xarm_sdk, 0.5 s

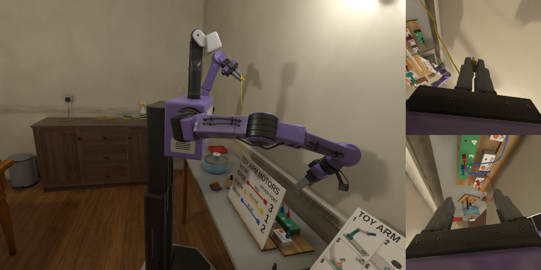R 557 -164 1023, -39 39 -84, -71 -70 1, 75. L 266 436 1415, 78 -25 -58, 62 42 66, 11. Base. Camera 248 -1018 1442, -13 95 -28, 99 16 6
right.set_servo_cartesian([557.2, -163.8, 1022.8, 179.7, 33.2, -45.5])
right.set_gripper_position(678)
left.set_servo_cartesian([266.4, 435.9, 1414.7, 131.4, 28.7, 95.3])
left.set_gripper_position(100)
base.move(0.0, 0.0, 0.0)

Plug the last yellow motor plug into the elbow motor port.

right.set_servo_cartesian([557.4, -163.9, 1023.1, 179.6, 33.3, -45.5])
left.set_servo_cartesian([325.0, 299.4, 1437.6, 124.1, 23.3, 91.1])
left.set_gripper_position(0)
base.move(0.0, 0.1, 0.0)
